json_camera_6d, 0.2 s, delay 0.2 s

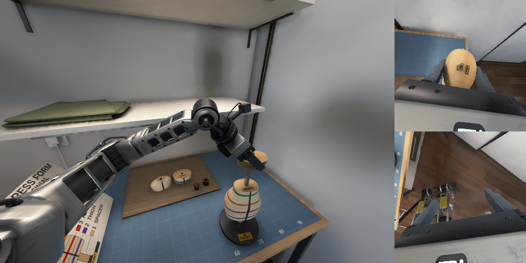R 414 237 70, 0 91 41, 88 19 -43, 110. L 166 80 397, 71 58 40, 18 40 -90, 66. Base. Head 28 24. Camera 1306, 0 -91 -41
{"right": {"position": [0.414, 0.237, 0.070], "rotation": [0.470, -0.358, 0.807, 0.883, 0.190, -0.429], "gripper": 0.110}, "left": {"position": [0.166, 0.080, 0.397], "rotation": [0.686, -0.705, -0.180, 0.179, 0.404, -0.897], "gripper": 0.066}, "base": [0.000, 0.000, 0.000], "head": [0.489, 0.417]}

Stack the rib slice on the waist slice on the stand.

{"right": {"position": [0.414, 0.237, 0.070], "rotation": [0.470, -0.358, 0.807, 0.883, 0.190, -0.429], "gripper": 0.110}, "left": {"position": [0.167, 0.143, 0.425], "rotation": [0.686, -0.705, -0.180, 0.179, 0.403, -0.898], "gripper": 0.056}, "base": [0.000, 0.000, 0.000], "head": [0.490, 0.419]}
